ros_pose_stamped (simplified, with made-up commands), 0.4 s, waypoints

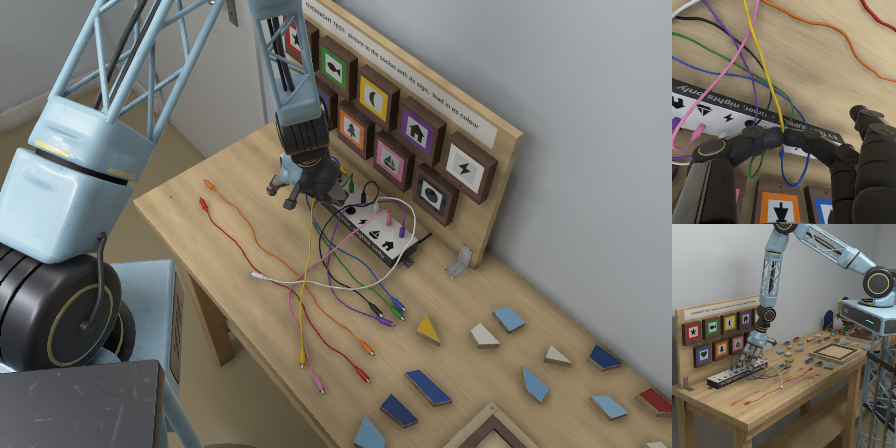R 561 -330 110, 24 -8 -97, 55 83 6, 0, tips 0 -12 158, 30 95 176, 0 6 160, -30 94 177. Base. Camera -302 -284 1156, 60 -6 -80, -10 -99 0
pose: {position: {x: 0.5611, y: -0.3302, z: 0.1098}, orientation: {x: 0.289, y: 0.949, z: -0.006, w: 0.127}}
gripper: {position: 0.0000}
thumb: {thumb_x: 0.0000, thumb_y: -0.0117, thumb_z: 0.1582}
index: {index_x: 0.0303, index_y: 0.0946, index_z: 0.1761}
middle: {middle_x: 0.0000, middle_y: 0.0062, middle_z: 0.1601}
ring: {ring_x: -0.0303, ring_y: 0.0943, ring_z: 0.1766}
base: {forward: 0.0000, left: 0.0000, turn_left: 0.000}

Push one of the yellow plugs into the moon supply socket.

pose: {position: {x: 0.5592, y: -0.2836, z: 0.2391}, orientation: {x: 0.149, y: 0.981, z: 0.012, w: 0.124}}
thumb: {thumb_x: 0.0000, thumb_y: -0.0034, thumb_z: 0.1532}
index: {index_x: 0.0303, index_y: 0.0947, index_z: 0.1759}
middle: {middle_x: 0.0000, middle_y: -0.0077, middle_z: 0.1521}
ring: {ring_x: -0.0303, ring_y: 0.0941, ring_z: 0.1767}
